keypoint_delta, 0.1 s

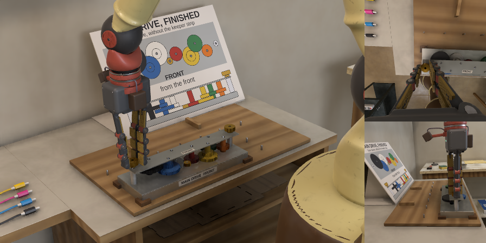R -131 630 1162, 0 100 0, 75 0 66, 23. Camera 732, -1 43 90, 100 3 0

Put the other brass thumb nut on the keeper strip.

R500503500518500515484500484
